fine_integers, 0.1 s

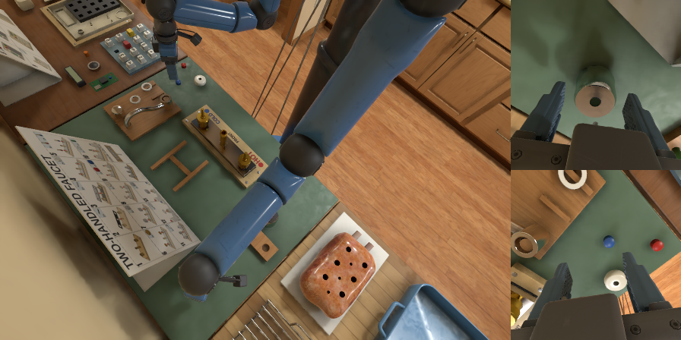R 389 -243 981, 0 0 -100, -36 -93 0, 62. L 572 409 929, 0 0 -100, -71 -71 0, 70. Base. Camera 555 446 1702, -30 -30 -91, -87 47 13
38882,-24289,98110,30862,-5745,-44,6224,57207,40880,92855,-29006,12007,44,7049,0,0,0

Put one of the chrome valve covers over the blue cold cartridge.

38901,-24280,98103,30860,-5745,-48,6224,57224,40883,90820,-28989,12005,20,7049,16,10,1
